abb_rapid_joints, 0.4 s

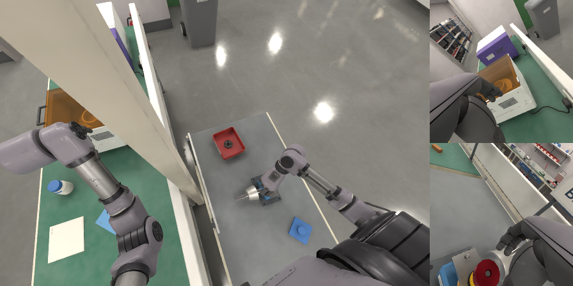R joints -25 35 115 68 -90 -98, 206 -317 127, 0 0 -100, -35 94 0, 55, tips 8 9 124, 23 79 126, 5 79 125, -11 40 66, -27 38 60. L joints 37 -10 99 -10 -99 -2, 607 214 429, 0 0 -100, -100 0 0, 96, tips 15 12 123, 26 -105 124, 5 -106 125, -16 -106 122, -40 -102 103. Torso joints 675. Base. Head -30 66. Camera 212 -30 945, 35 -20 -91, -50 -87 0
T_ROB_R: MoveAbsJ [-25.4,34.7,114.8,67.7,-90.3,-97.8], vmax, fine, tool0;
T_ROB_R: g_MoveTo 55.1;
T_ROB_R: Set_thumb [8.0,9.3,123.8];
T_ROB_R: Set_index [23.4,79.4,125.6];
T_ROB_R: Set_middle [5.0,79.3,125.4];
T_ROB_R: Set_ring [-11.3,39.7,65.6];
T_ROB_R: Set_little [-27.1,38.0,59.8];
T_ROB_L: MoveAbsJ [36.8,-9.9,99.1,-10.0,-98.7,-1.6], vmax, fine, tool0;
T_ROB_L: g_MoveTo 96.0;
T_ROB_L: Set_thumb [15.0,12.0,123.1];
T_ROB_L: Set_index [25.9,-105.4,124.4];
T_ROB_L: Set_middle [5.0,-106.2,125.3];
T_ROB_L: Set_ring [-16.1,-106.3,121.7];
T_ROB_L: Set_little [-39.7,-102.0,103.2];
Set_torso [675.3];
Set_base [0.0,0.0,0.0];
Set_head [-30.0,66.0];

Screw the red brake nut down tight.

T_ROB_R: MoveAbsJ [-25.6,34.8,114.7,67.8,-90.1,-97.7], vmax, fine, tool0;
T_ROB_R: g_MoveTo 54.4;
T_ROB_R: Set_thumb [17.8,10.7,124.8];
T_ROB_R: Set_index [23.5,79.2,125.6];
T_ROB_R: Set_middle [5.0,79.2,125.3];
T_ROB_R: Set_ring [-11.5,39.6,65.6];
T_ROB_R: Set_little [-27.2,38.1,59.4];
T_ROB_L: MoveAbsJ [36.7,-9.9,99.1,-10.0,-98.7,-1.6], vmax, fine, tool0;
Set_base [0.2,0.2,0.0];
Set_head [-30.0,65.9];
